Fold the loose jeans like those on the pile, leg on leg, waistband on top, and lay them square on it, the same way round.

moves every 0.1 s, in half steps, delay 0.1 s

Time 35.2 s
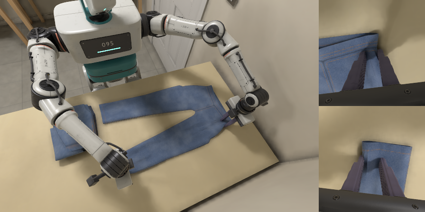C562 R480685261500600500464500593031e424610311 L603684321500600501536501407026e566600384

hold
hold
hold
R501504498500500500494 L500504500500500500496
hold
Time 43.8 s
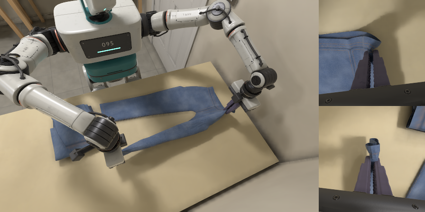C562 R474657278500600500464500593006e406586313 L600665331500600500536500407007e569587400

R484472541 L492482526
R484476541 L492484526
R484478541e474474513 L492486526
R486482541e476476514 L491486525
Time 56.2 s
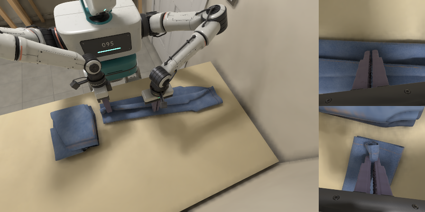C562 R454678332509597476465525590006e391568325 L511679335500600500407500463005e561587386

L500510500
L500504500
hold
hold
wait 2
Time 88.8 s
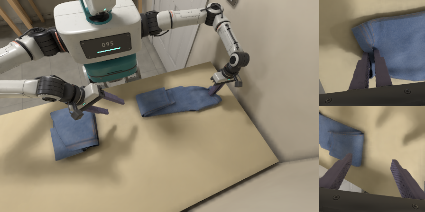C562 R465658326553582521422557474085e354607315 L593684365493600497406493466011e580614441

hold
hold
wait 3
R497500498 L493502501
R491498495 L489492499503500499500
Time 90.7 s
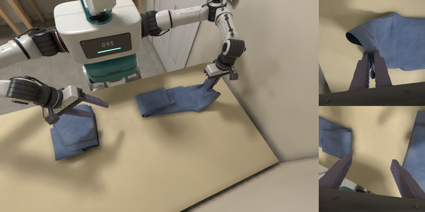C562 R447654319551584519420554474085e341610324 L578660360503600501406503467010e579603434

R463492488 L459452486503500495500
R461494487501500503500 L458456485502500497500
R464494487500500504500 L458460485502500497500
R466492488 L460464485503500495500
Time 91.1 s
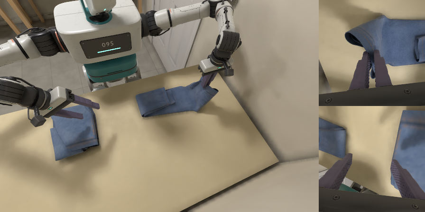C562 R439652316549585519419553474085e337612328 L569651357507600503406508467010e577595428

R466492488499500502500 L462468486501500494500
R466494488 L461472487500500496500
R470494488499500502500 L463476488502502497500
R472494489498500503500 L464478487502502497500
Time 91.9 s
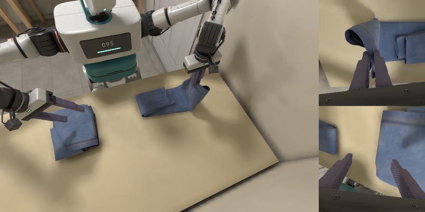C562 R427650312548586518418551473085e332613333 L554640352513599506406514468010e572583418

R484496496 L474490490e486482481
R487498495 L475492491501500498500e487486481
L486494497
L496498500
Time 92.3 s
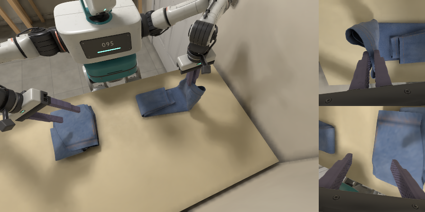C562 R424649311547586518418550473085e330614335 L548638350516599506407517468010e568580414

hold
hold
hold
hold
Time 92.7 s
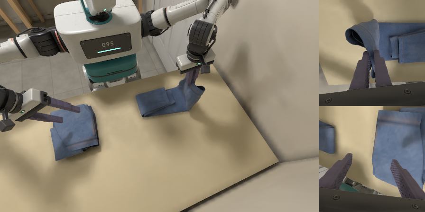C562 R424649311547586518418550473085e330614334 L548638350516599506407517468010e568580414

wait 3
L491504495
L483508493
L477510492499502502500
L474510492498502503500
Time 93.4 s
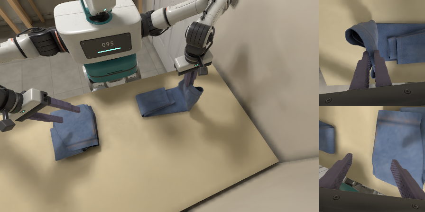C562 R424649311547586518418550473085e330614334 L546639349516599506407517468010e568579412

L474512492497500505500
L474514490
L472516489500500504500
L472518489499500506500
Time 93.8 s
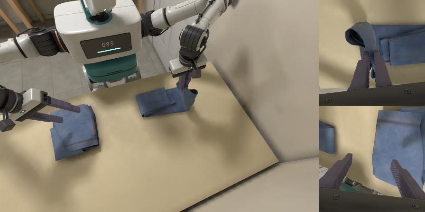C562 R424649311547587518418550473085e330614334 L539643346513599505406514468010e567578409

L469518490497500505500
L469518490497502505500
L467520489
L467522489499500506500e498506478
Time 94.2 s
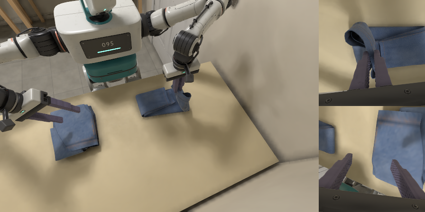C562 R424649311547587518418550473085e330614334 L533647344509600503406510469010e565578406

L467524489497500505500e500510479
R500500500 L470526488497500505500
L469528490497500505500
L467528489499500506500
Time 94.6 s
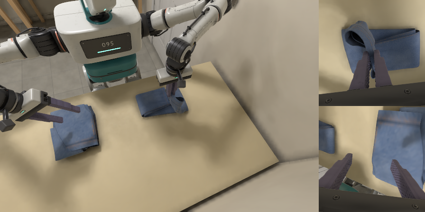C562 R424649311547586518418550473085e330614334 L526653342506600502405506468010e565579402

L469530490499500506500
L469530490497500505500
L469530490497502505500
L472528489497500505500
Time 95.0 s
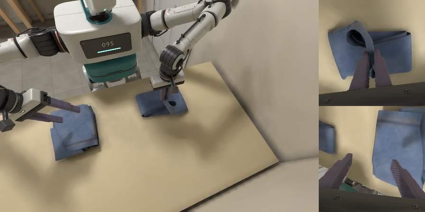C562 R424649311547587518418550473085e330614334 L519660339502600501405502469010e564580397

L474528490497500505500
L474526490497500505500
L473524492499500506500
L475522491499500506500
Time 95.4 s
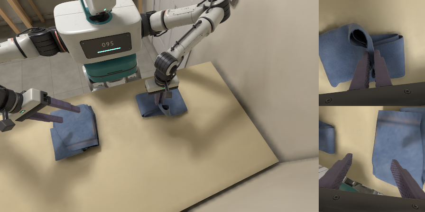C562 R424649311547587518418550473085e330614334 L513666337498600499405498469010e562582393

L477520492
L479520493498502503500
L479518493497502505500
L481518494497500505500e500512488
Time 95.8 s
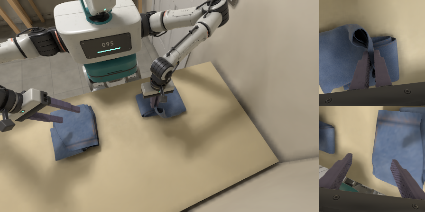C562 R424649311547587518418550473085e330614334 L508670335495600498405495470010e561583389

L481516494e499512486
L482514495498500503500
L485514494
L489512496498500503500e501514489
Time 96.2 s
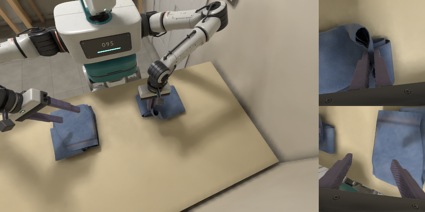C562 R424649311547587518418550473085e330614334 L504674334493600497405492469010e561585386

L492506498e504514493
L498502499
hold
hold
L500500500500500500508
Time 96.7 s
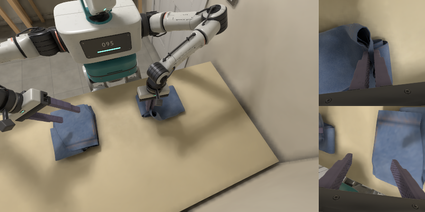C562 R424649311547586518418550473085e330614334 L503674334492600496405491469010e562587386

L500502500501500503510
L498502499501500503507
L498502499499500502507
L498502499498500503500
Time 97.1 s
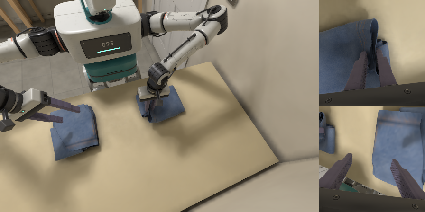C562 R424649311547586518418550473085e330614335 L503675333490599496405490469018e562587386

L499502502498500503512
L496500500497500505500
L492500498496500507500
L487500495497500510500
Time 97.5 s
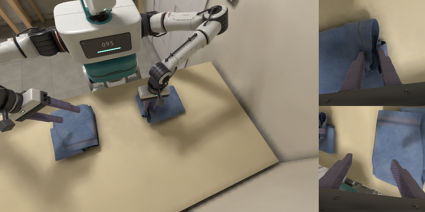C562 R424649311547586518418550473085e330614335 L502675333486599494406485470030e564588387

L480500491496500511500
L475500488496500511500
L472500489496500511500
L470500488496500511500
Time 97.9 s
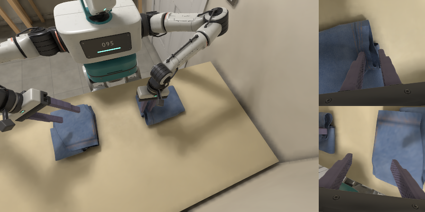C562 R424649311547586518418550473085e330614335 L497675331478597491407477470030e564590387

L468500487496500511500
L472500489496500511500
L476500489496500511500
L483498493495500509500
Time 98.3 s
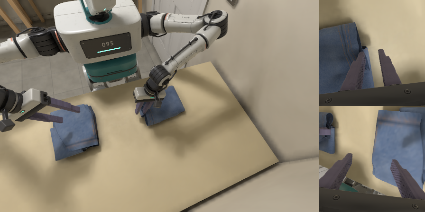C562 R424649311547586518418550473085e330614334 L491675329470595489410468471030e564592386

L489498496496500507500
L492492498496500507500e501494507
L497484498e497484510
L497474498500500504500
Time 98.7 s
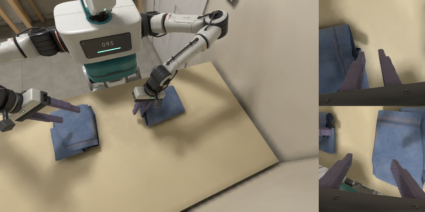C562 R424649311547586518418550473085e330614334 L489673328466593486411463472030e565591387

L497470498
L498468499499500502500
L499470502499500502500
L500482500
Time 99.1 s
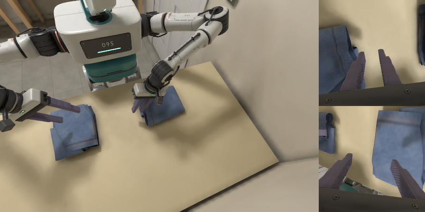C562 R424649311547586518418550473085e330614334 L489666328464592486412461472030e565589389

hold
hold
hold
R508500502505508503500e505490496 L510490506501500498500
R516500504509516505500 L522482510502500497503
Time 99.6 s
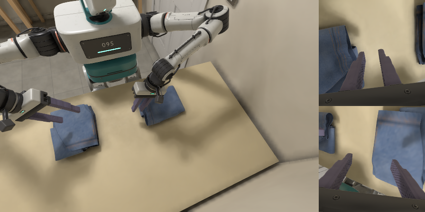C562 R424649311547587518418550474085e331613334 L489666328464592486412461472030e565589390

R519500506509520505500 L526478510501500494500
R519502506509522505497 L526478510501498494500
R519500506510524506500 L527478513503498495500
R522500506510524506500 L531480515503500495500
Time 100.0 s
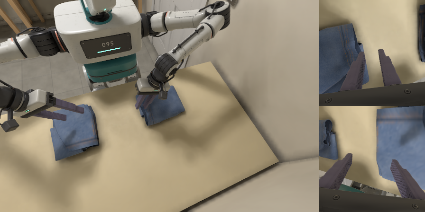C562 R428649312546587517413548488085e332612332 L494661330467593486411465471033e566587394

R522500506510524506500 L532482513503500495500
R521502507510524506500 L533484514503498495503
R521502507510526506500 L535486515503498495500
R524502507510526506500 L539488517503500495500
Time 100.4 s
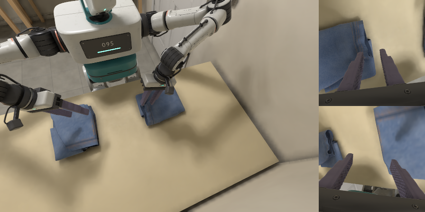C562 R433649314545588516411543511082e336610329 L502657333471595488410469469036e568586400

R524502507510526506500 L542488519503500495500e513508526
R526502508512528507497 L548488520503500495500e516510529
R526502508512528507500 L554488523502500492500e514508533
R526502508512528507500 L557488525502498492503
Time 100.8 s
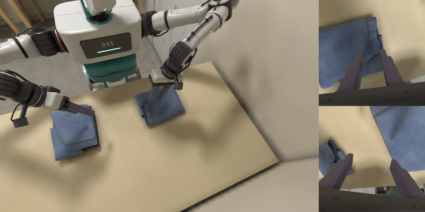C562 R439650315543589514413537534082e340607325 L512654338475596490409473469036e572587407

R526502508512530507500e520478488 L558488528503498495500
R527502508512530507500 L561488530503500495505
R527502508512530507500 L567490531504500493500
R527504508514530508500 L567490531504498493500
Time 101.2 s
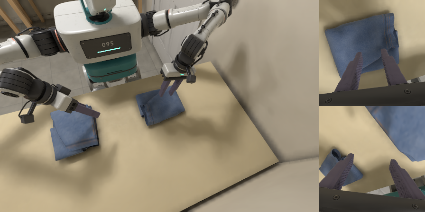C562 R444650317541590513421528555079e345602322 L525651344479597492408478468041e575591417

R527504508514532508497 L569490532504498493500
R529504509512532507500 L571490533502500492500e511526538
R530504508512532507500 L569490532502500492500
R528504507514532508496 L569492532504498493504
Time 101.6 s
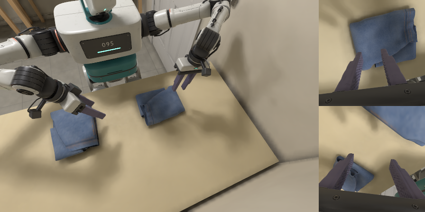C562 R451651319539591513436517575079e352599319 L540649351484599493407483467041e577596426

R527504508514532508500 L567492531504498493500
R529504509514532508500e533476491 L565492532504500493505
R529504509514532508500e534474492 L561492530504500493500
R529504509514534508500 L558492528504498493500
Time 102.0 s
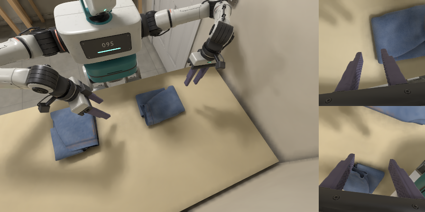C562 R457652321536592513456504590075e359594317 L555647358489599495407488466046e578600433

R529504509512534507500 L554494526504498493500
R529506509510534506497 L549496523502500492500
R529506509509534505500 L542496519502500492500
R529506509509534505500 L537496516504498493504
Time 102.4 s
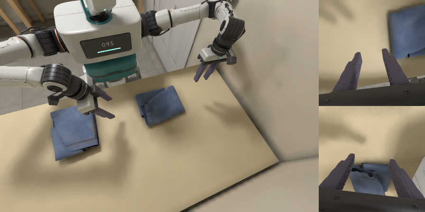C562 R464653323534593513481494598075e366590315 L566646364494600497407493465046e579603437

R530506508510534506500 L529496514504498493500
R530506508510534506500 L522498510502500492500
R529508509508534507500 L512498507501500494500
R529508509508534507500e536474504 L505498503502498497500
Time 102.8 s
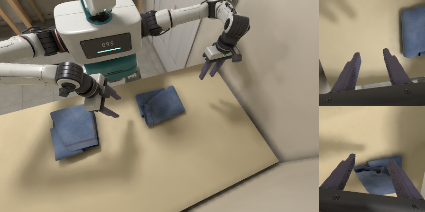C562 R469655325533594511504487599072e372587315 L572645366498600499407498464050e579603437

R527508508509534505500e536476506
R527508508509534505497e535480503 L500502500501500498500
R527508508510532506500e537484503 L500502500
R527508508510530506496
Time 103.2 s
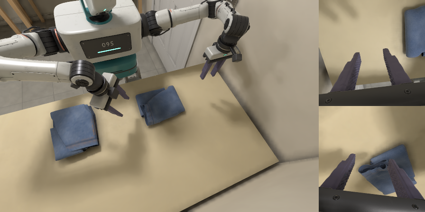C562 R475657327531595509530482594072e380582315 L573645367500600500407500463050e579603437

R527510508509530505500
R526510510507532504500 L500498500
R526508508509530505500
R526508508509530505500
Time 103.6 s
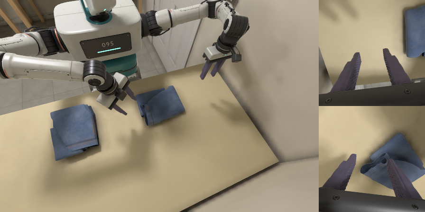C562 R482659329529595508554477581068e391578317 L573645367500600500407500463050e579603437

R526510508509528505500
R525510509507528504500
R523510508507528504497
R521508507506526506500
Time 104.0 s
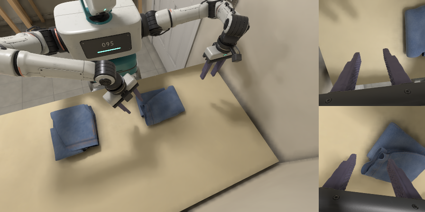C562 R488661331527596508572474565068e398576318 L573645367500600500407500463050e579603437

R521508507506524506500
R522510506507524504500
R521510507507524504500
R519508506507524504500
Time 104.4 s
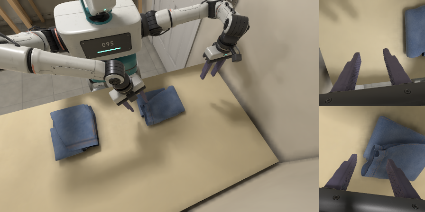C562 R492663332525597509583474549065e405576320 L573645367500600500407500463050e579603437

R519508506507524504500
R518508505505520503500
R511504504503512502500
hold
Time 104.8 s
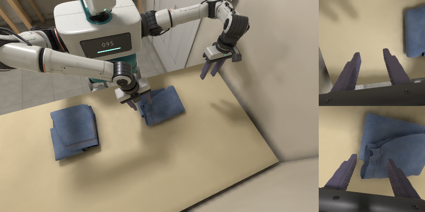C562 R496665333523597509591475533065e410575321 L573645367500600500407500463050e579603437

R500500500
hold
R500502500
R500506500
R502512501499500502503
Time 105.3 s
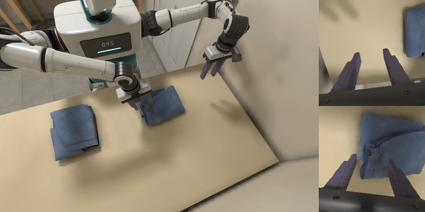C562 R497665333523597509591475533065e410576321 L573645367500600500407500463050e579603437

R503516502
R503518502499500502504
R503522502e514502503
R504524500499500502503
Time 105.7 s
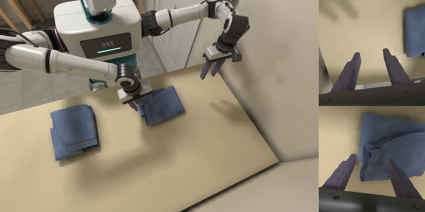C562 R497669334522597509591476533069e413576322 L573645367500600500407500463050e579603437

R504526500
R504528500499500502500
R502526501
R502524501499500502500
